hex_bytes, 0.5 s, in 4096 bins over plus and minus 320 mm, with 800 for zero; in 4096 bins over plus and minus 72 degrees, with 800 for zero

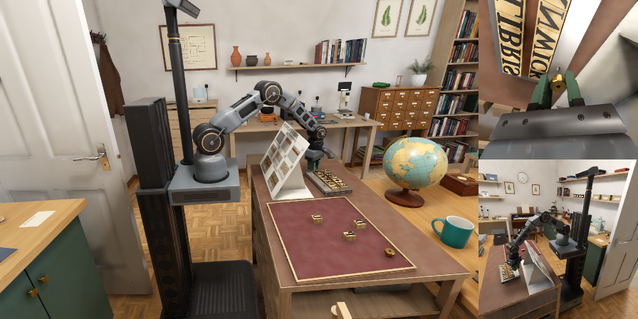R 369 501 1092, 1 100 0, -77 0 -64, 26. Base. Camera 574, -1 38 93, 100 3 0

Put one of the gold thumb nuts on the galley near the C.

7FE7FE826800800800D57800800800
